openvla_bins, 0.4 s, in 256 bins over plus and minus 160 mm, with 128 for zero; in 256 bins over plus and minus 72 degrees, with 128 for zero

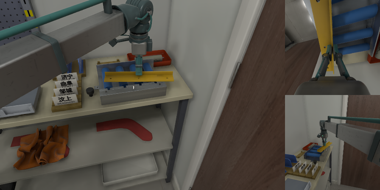R -14 -95 753, -1 76 64, -3 -64 76, 3. Base. Camera 522, 1 -76 -65

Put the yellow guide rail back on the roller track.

114 141 130 128 117 118 1 128 128 128
